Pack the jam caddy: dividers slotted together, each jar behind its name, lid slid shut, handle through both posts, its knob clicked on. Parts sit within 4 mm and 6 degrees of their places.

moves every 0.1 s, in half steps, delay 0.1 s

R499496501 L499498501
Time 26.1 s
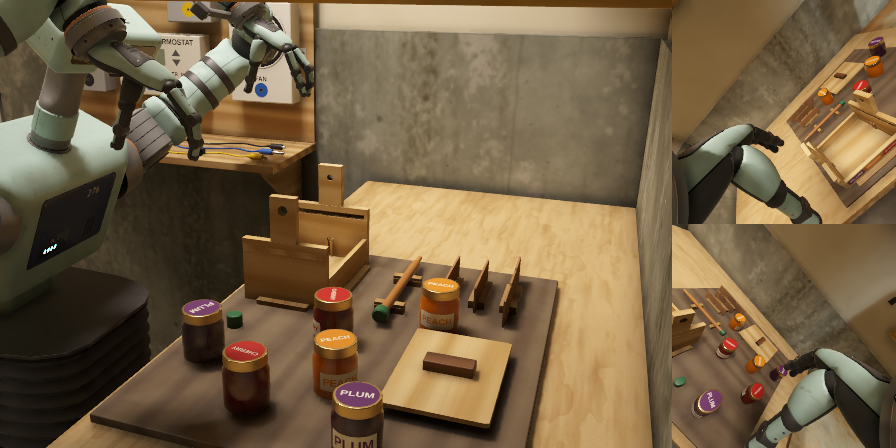C520 R448543443500600500595500468081t513490603i518589604m503590605e376539412 L474543542500600500405500532080t513510603i518411604m503410605e456530617

R499498501
hold
R499498501e499494499 L499498501e501496501
R499498501e493486499 Le502492504
Re490482499 L496498502e502490504
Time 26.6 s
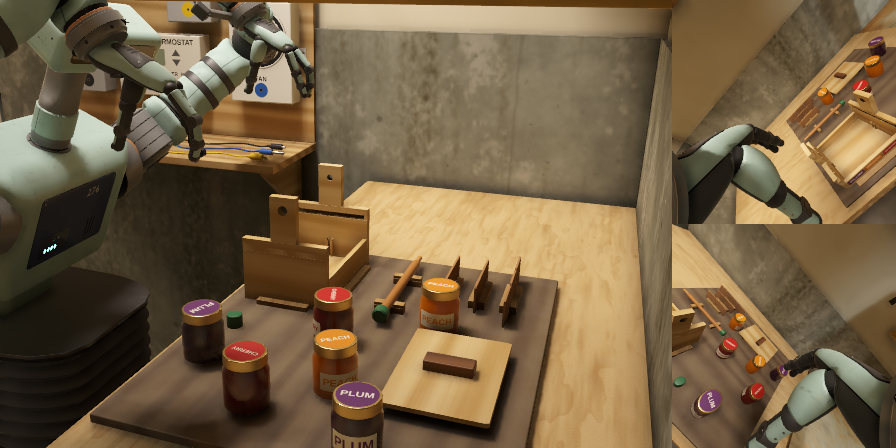C520 R449543442500600500595500468081t513490603i518589604m503590605e376538411 L474543542500600500405500532080t513510603i518411604m503410605e456530617

Re490484499 Le502490504
R500500500e490480499 Le500486506
Re487476499 L501500501e499482507
Re484470499 Le497480509
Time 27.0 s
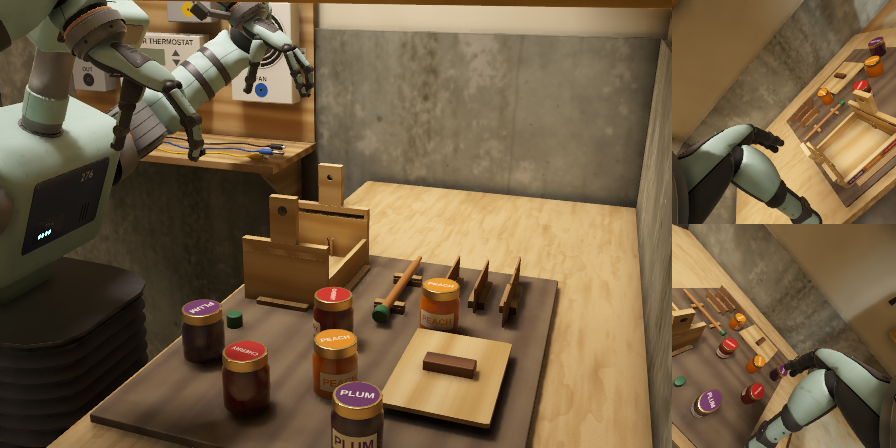C520 R449543443500600500595500468081t513490603i518589604m503590605e373534411 L474543542500600500405500532080t513510603i518411604m503410605e455526619

Re484468499 Le497478509
Re486466500 Le496476507
R499500501e484464502 Le496474507
Re484462502 Le496474507
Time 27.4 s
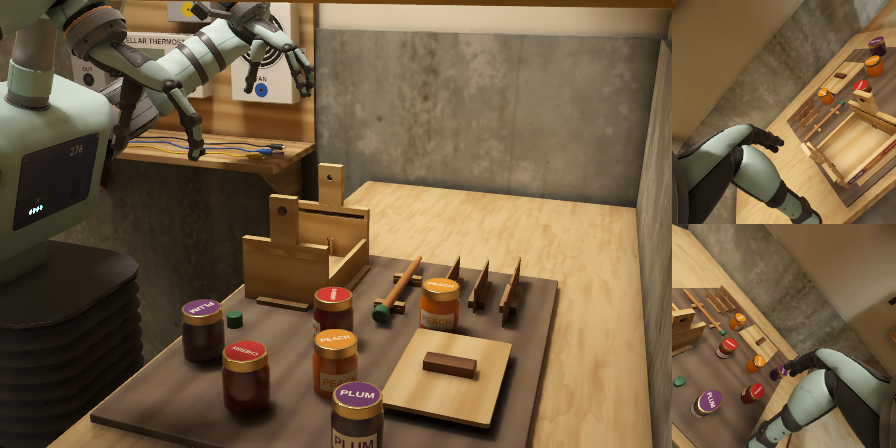C520 R449543443500600500595500468081t513490603i518589604m503590605e368527411 L474543542500600500405500532080t513510603i518411604m503410605e454521621

Re487460502 Le495472506
Re489460503 Le495472506
Re490462502 Le496474504
Re492462503 Le497476503
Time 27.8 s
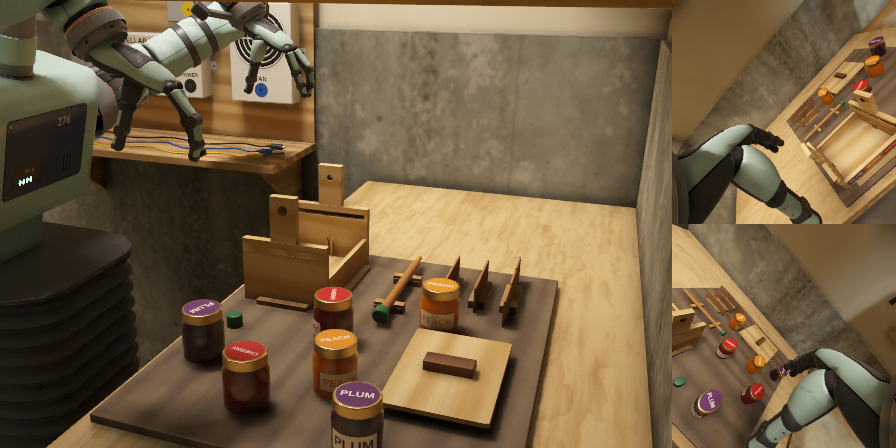C520 R449543443500600500595500468081t513490603i518589604m503590605e365518412 L474543542500600500405500532080t513510603i518411604m503410605e452514623

Re492462503 Le494474503
Re496468502 Le496478502
R499496501e497468503 Le496478502
Re497468503 Le497478500
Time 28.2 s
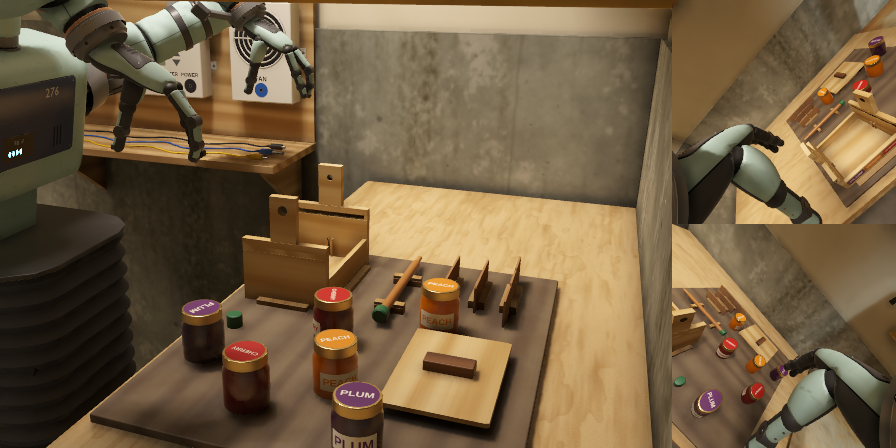C520 R449543443500600500595500468081t513490603i518589604m503590605e362510412 L474543542500600500405500532080t513510603i518411604m503410605e451508624

Re499470501 L496496502e497480500
Re499468501 Le497478500
R496496502e500466503 Le497478500
Re500466503 Le497478500
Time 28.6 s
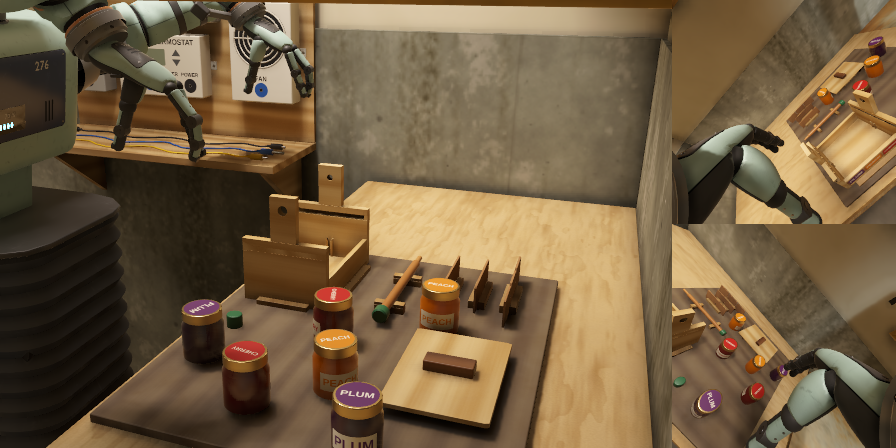C520 R449543443500600500595500468081t513490603i518589604m503590605e361502413 L474543542500600500405500532080t513510603i518411604m503410605e450503625

Re503472503 Le497482500
Re503480503 Le499486499
Re503484503 L499496501e499490499
Re503488503 Le499492499
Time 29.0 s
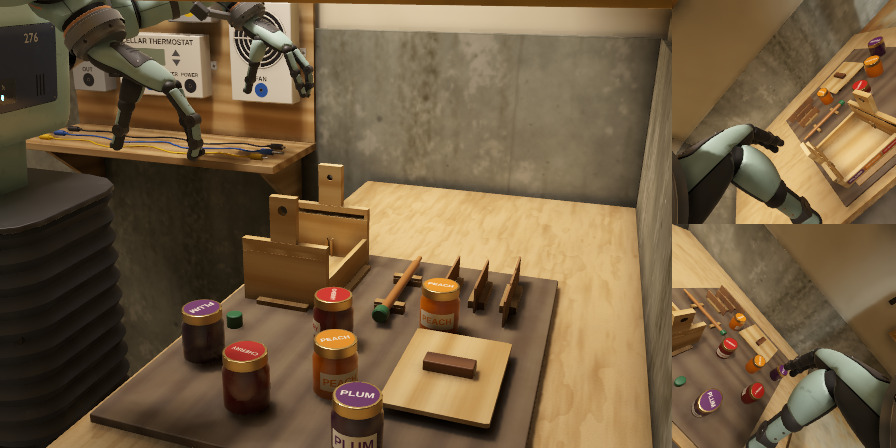C520 R448543443500600500595500468081t513490603i518589604m503590605e361496413 L473543542500600500405500532080t513510603i518411604m503410605e449498625

R499492501e501490501 Le499492499
Re503492500 Le499496499
hold
hold
